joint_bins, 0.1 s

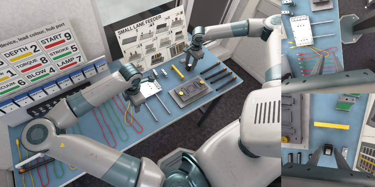R joints 105 49 -117 101 -84 73 -38, 606 -323 892, -1 0 -100, 100 -5 -1, 52. L joints 107 44 -90 129 106 -91 -4, 450 179 1039, 0 0 -100, -100 0 0, 32. Torso joints 673. Base. Camera 96 315 1775, 47 -23 -85, -50 -87 -4

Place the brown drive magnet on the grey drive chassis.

128 128 128 128 128 128 128 104 128 128 128 128 128 128 128 63 128 128 128 128
